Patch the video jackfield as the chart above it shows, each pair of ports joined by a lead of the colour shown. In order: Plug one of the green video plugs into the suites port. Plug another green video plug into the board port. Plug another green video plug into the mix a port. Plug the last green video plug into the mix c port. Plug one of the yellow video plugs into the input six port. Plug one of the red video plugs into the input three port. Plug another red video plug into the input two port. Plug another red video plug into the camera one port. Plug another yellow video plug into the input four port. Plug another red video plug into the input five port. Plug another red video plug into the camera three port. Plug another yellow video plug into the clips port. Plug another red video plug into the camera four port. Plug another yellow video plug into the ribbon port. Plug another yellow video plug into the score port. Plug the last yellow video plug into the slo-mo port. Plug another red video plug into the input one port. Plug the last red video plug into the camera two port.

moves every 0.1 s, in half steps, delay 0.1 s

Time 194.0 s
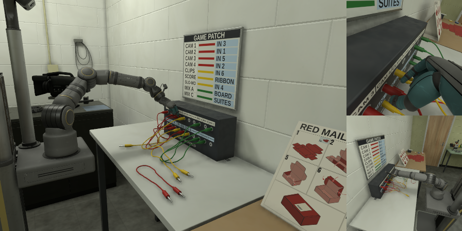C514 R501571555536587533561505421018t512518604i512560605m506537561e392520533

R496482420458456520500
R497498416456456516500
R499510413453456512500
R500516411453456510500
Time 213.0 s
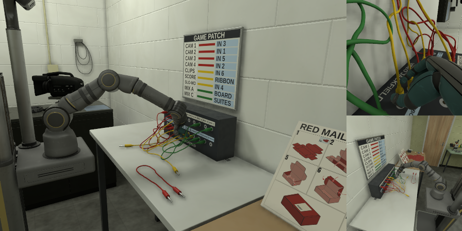C514 R515596528560575527443517580012t513522604i513557605m505537563e432524496

Ri500496500
Rt500503500i500496500
Rt500503500i500496500
Rt500503500i500496500
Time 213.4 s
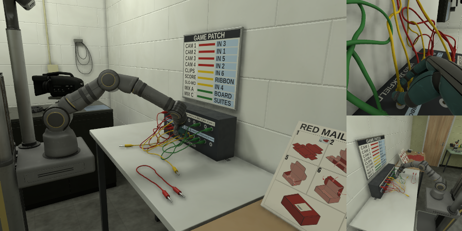C514 R515596527560575527443517580006t513526604i513553605m505537563e432524496

Rt499504500i500496500
Rt500499500i501496500
Ri501495500
Rt500509497i501492497m500500499
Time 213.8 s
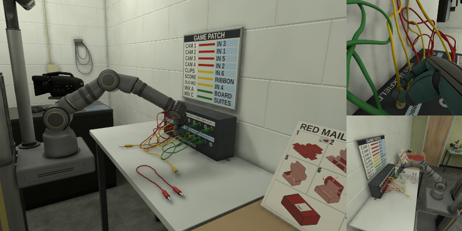C514 R515596527560575527443517580003t513527605i513549606m505537563e432524496

Rt501517494i502487494m500500497
hold
Rm500500497
R504498501t500513496i502488495m500500497
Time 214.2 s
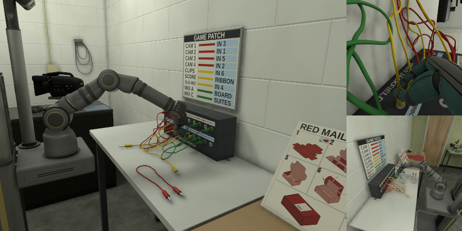C514 R515596527560575527443517580000t514531603i514547604m505537560e432524496

R508498503
R513498504t500514495i502486494m500500497
R517498506t500517493i503483492
R521500507t500520491i504480490m500500498
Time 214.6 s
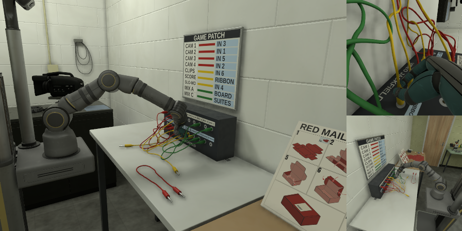C514 R516596528560575527443517580000t515531604i514547605m505537557e432525496

R523500509t501523489i505477488m500500498
R524500511t500525488i504474486m500500498
R522498511t501527486i505472483m500500498
R519498508m500500498
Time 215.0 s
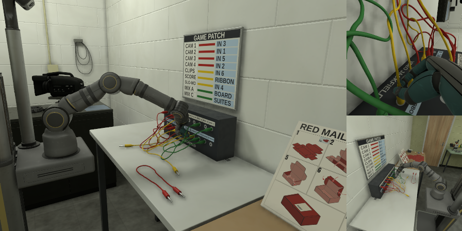C514 R517596528560576527442517580000t515533603i514547605m505537554e434527496

Rt502527485i506472483
Ri505471483
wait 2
R509500505t500524488i504474486
R501500504t500517492i503481491
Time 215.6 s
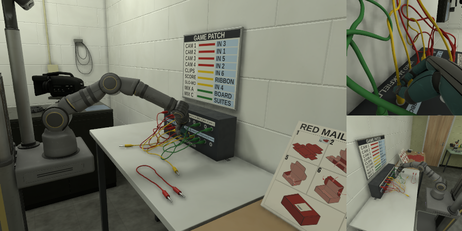C514 R517596528560576527442517580000t516534603i515547605m505537553e434527496

R498500502t500506498i501493498
R498500502t501500500i501501500
Rt501499500i501502500
Rt500499499i500501499
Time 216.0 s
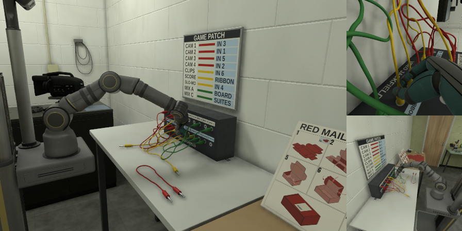C514 R517596528560575527443518580000t516531604i515549605m505537553e433525496

Ri500502500
Rt499494500i499506500m500500501
Rt498488501i499511501m500499505
Rt497487501i499508500m500499506
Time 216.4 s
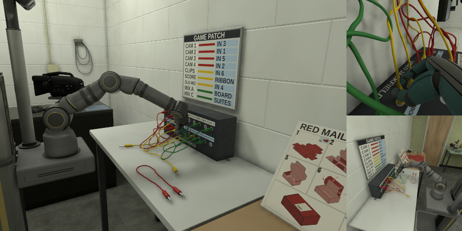C514 R517596529560575527443517580008t515525604i514555605m505537555e433525496

Rt498493501i499504500m500499506
Ri499501500m500500505
R498500498t499501500
hold
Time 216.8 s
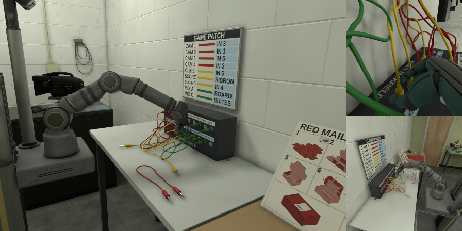C514 R517596529560575527443517580017t513518604i513560605m505536561e433525496

hold
hold
hold
R482476482500510502500
R461452465500520502500
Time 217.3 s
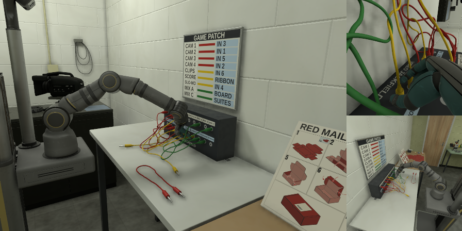C514 R517596528560575527443517580016t513519604i513560605m505536562e432524496

R451434448498536502500
R452434438498550502500
R463442436496560503500
R477450434497564504500
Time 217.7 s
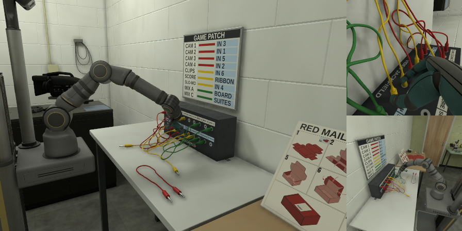C514 R509586519564576512462518591016t513519604i513560605m505536562e419510494

R488458437497564504500
R494464440499564504500
R498470442499566504500
R500474441500566502500
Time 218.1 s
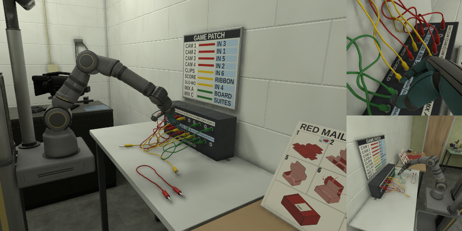C514 R507579508562577488497518598016t513519604i513560605m505536562e409503494

R500480441500566502500
R501486443502566502500
R499496444506566499500
R497504446507564495500
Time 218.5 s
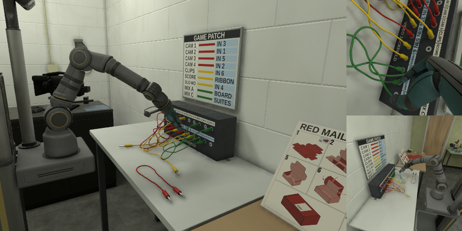C514 R507576498552578466534518592016t513519604i513560605m505536562e404501494

R493516446509564491500
R491528449509564489500
R490544451508562485500
R486558453508562485500
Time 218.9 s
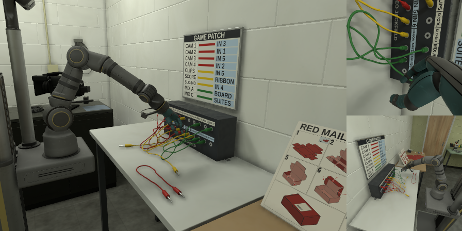C514 R505579488540578453566511574016t513519604i513560605m505536562e402500496

R480572456504560485500
R476580459502558488500
R475584467503550490500
R479578475501542492500
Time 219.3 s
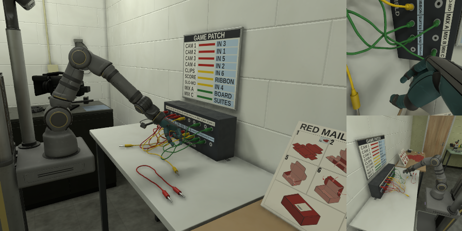C514 R501591481529577443588503548016t513519604i513560605m505536562e407502493

R486554484501526496500
R493530491500514498500
R497510496
hold
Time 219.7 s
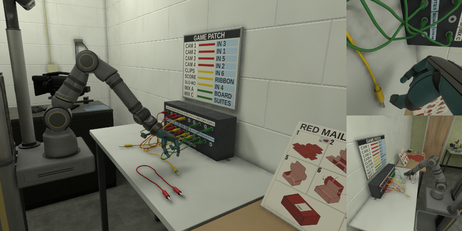C514 R499600478522577439594500534016t513519604i513560605m505536562e411504495

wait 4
R502498500
hold
hold
R502500500
hold
hold
R505514489
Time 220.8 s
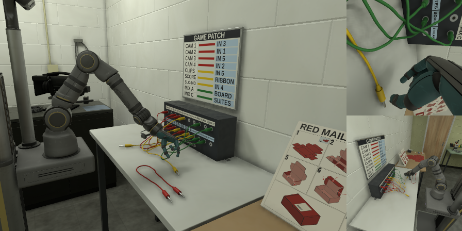C514 R499600478522576439594500534016t513519604i513560605m505536562e412505495

R507528479
R511540472
R511544472
R509542477
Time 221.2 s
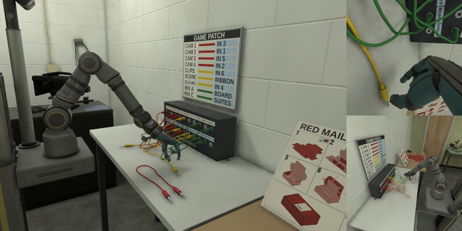C514 R500604475522576439594500534016t513519604i513560605m505536562e416507493

R508536483t500502500i500497500
R505530489t500504500i500495500
R503524492t500504500i500495500
R501516496t500504500i500495500
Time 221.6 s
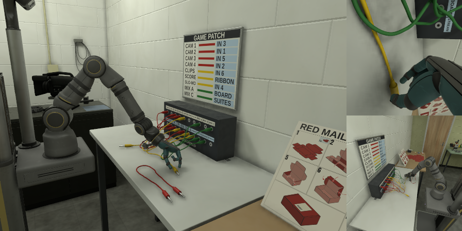C514 R501610472522576439594500534012t513522604i513557605m505536562e420510492

Rt500504500i500495500
Ri500495500
R500504498t500503500i501494500
Rt500504500i501493499
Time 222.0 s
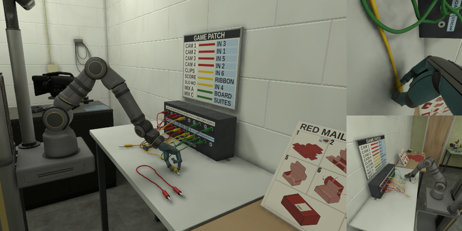C514 R501612472522576439594500534006t513525604i513553606m505536562e421511491

Rt500504500i501492499
Rt500503499i501493498
Rt501510497i502486495m500500498
Rt502518493i504479491m500500497
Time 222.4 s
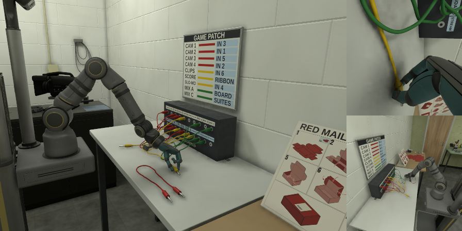C514 R502612472522576439594499534004t512527605i513550606m505536562e421511491

Rt502519492i504479490
R498486500500496502500t502520492i504478490m500500497
R498456500500490502500t502519493
R499418508500480502500t502516494i503482492m500500497
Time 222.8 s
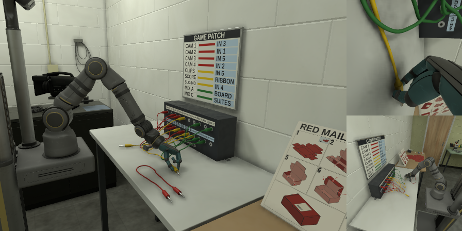C514 R501611472523577440594500535002t513528604i514549606m505537558e419509491

R496388519501470504500t501511497i501488496
R496374535499462506500t502509498i501490497m500500497
R494374549499454508500
R494384565499450508500t502512497i502487496m500500498
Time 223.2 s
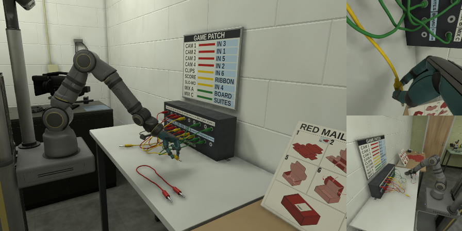C514 R501593476531577444586502551004t513527604i513549606m505537555e406501488

R494400575499446510500t501514495i502486494m500501498
R495416581497446510500t502516494i503484493
R495430583495446509500t502518493i503482492
R495442583497446506500t502516495i502484494
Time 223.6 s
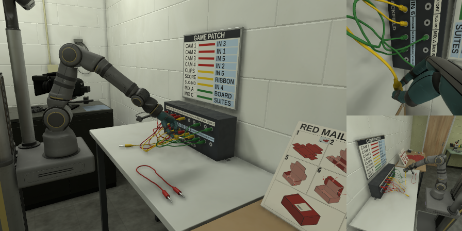C514 R501576489542578455567507574003t513527604i515549606m505538553e397497487

R494452579499446504500t501509497i497490496m500500499
R496462575500446502500t503509498
R495470573500444500500t504509497
R497476571502444500500
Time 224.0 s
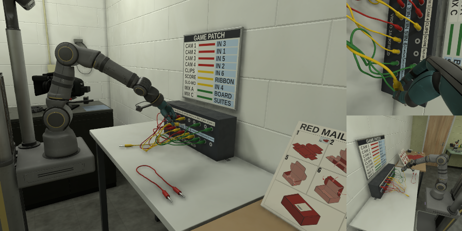C514 R500569502553579468540510591004t513526604i513549606m505538552e395497486

R497482567504444499500t502511497i501491497
R498490563506446499500
R498496559506446497500
R500502559508446497500t501513496i502489496
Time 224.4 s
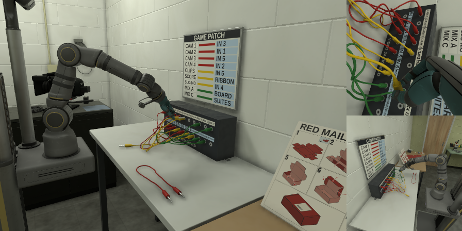C514 R499566514560579488510508599004t514526604i513549606m505538552e399498487

R503506556508446497500t501511497i502489497
R507514556508446499500
R511522553506446499500t502513496i502487496
R516530548506450499500t502515495i502485494
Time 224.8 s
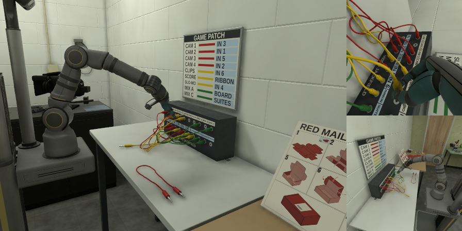C514 R500567524561578510479504598004t513527604i514549606m505538552e408501488

R520536544504456499500t502517494i503483493
R523540535504462499500t502519493i503482492
R526544527502468502500t503521492i503480491
R523536519502478500500
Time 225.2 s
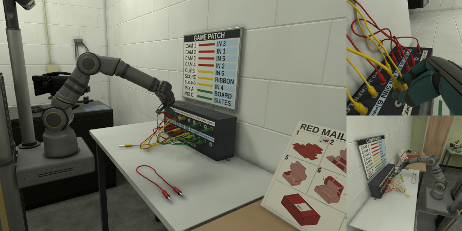C514 R503573532557578527455502589002t512528604i521547606m505538552e419509489

R513524510t506517494i496483492
Rt507511497i499489496
R500502500500498500500t506510497i501491497
R500500500t503511497i501491497
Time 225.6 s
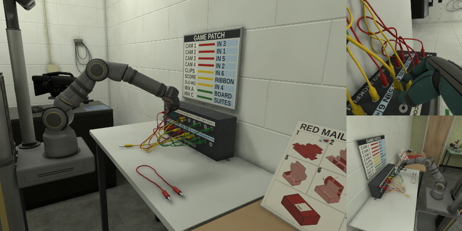C514 R505577534555577532448501585004t514527605i513549606m505538552e422512489

hold
Rt500510497
hold
hold
